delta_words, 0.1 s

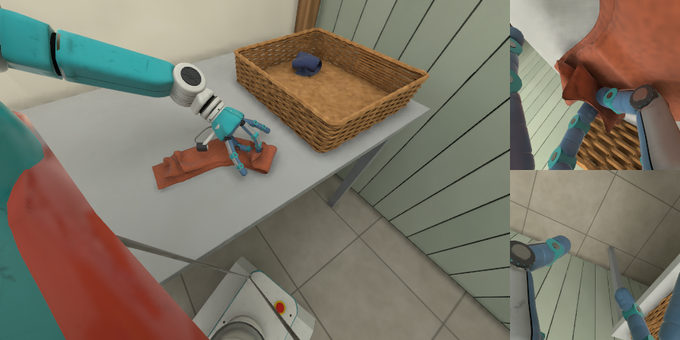R 388 124 43, 0 100 0, -25 0 97, 60, tips 0 -37 124, 96 0 109, 0 36 123, -92 0 112. L 4 351 316, 72 63 -31, -58 78 25, 1, tips 0 11 121, 77 0 121, 0 -4 121, -77 0 121. Base. Head 37 54. Camera 383, 0 81 58, 100 0 0

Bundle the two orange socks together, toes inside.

R right 0 close 1i500500500m500500500r496500496 L left 1 up 1 near 1 open 13t500504502i515500491m500489502r486500491 B500500500
